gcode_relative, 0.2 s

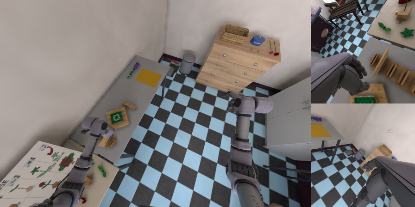R 592 -425 1120, 0 0 -100, 100 0 0, 96, tips 15 -12 123, 26 105 124, 5 106 125, -16 106 122, -40 102 103. L 335 393 941, 34 31 -89, 55 70 45, 16, tips 15 -31 125, 22 -63 125, 5 -63 125, -11 -40 66, -27 -38 59. Base. Camera 222 8 1748, 44 6 -90, 13 -99 0

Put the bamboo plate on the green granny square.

T2 G91 G1 X-24.3 Y12.8 Z4.7 A-8.1 B7.1 C7.7 S16.3
